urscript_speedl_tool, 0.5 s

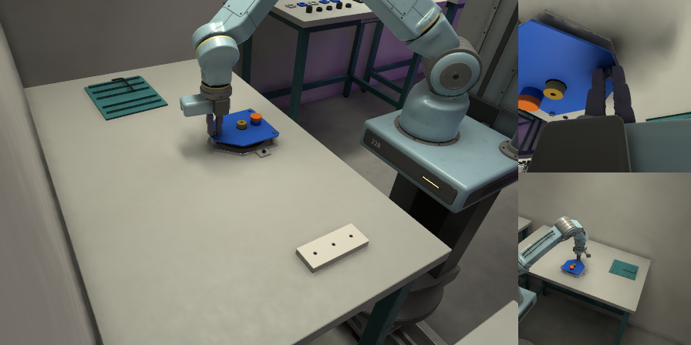R -71 494 777, 0 100 0, -92 0 -39, 8. Base. Camera 543, 4 62 78, 100 -6 0

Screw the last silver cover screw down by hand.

speedl(in_tool([0.007, 0.005, 0.000, 0.01, -0.01, 2.14]), a=5)
rq_move(255)
set_base([0.000, 0.000, 0.000])
